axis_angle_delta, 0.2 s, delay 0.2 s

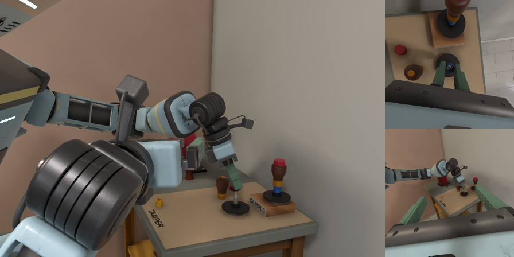R 481 -101 279, 14 99 -9, 99 -13 10, 110. L 636 283 80, 40 2 -92, 5 -100 0, 19. Base. Camera 546 -572 416, -3 97 -22, 100 4 2

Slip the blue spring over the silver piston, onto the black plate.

right position: 0.0 0.0 0.0
left position: -0.1 0.0 -0.3; rotation: -0.34 -0.27 0.90 0.1; gripper: 1.3
